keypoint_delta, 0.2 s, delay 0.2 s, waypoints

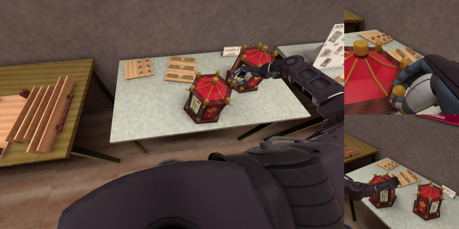R 312 436 417, -45 89 -12, -44 -11 89, 12, tips 14 26 104, 21 50 105, 5 51 105, -8 36 47, -18 35 43. Base. Camera 673, 0 88 47, 100 0 0

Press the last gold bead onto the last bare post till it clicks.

R499509500497501511507503489t503524490i497487495m500487494r500499501l501499501 B500500500
